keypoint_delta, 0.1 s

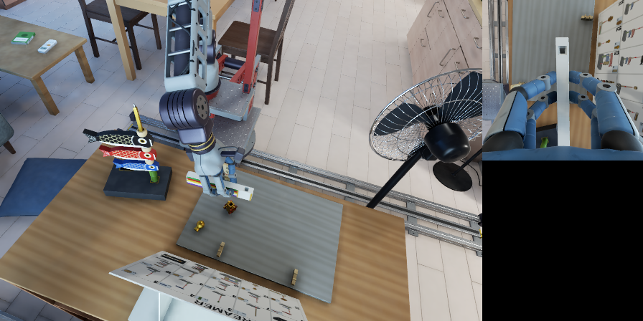R 14 616 406, 36 93 -9, -24 0 -97, 12, tips 19 -13 146, 18 15 146, -18 14 145, -18 -14 145. Base. Camera 854, 7 78 62, 100 -9 0

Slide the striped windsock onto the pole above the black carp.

R451471508497500492504500515t500519491i500474487m500475488r500524488 B500500500
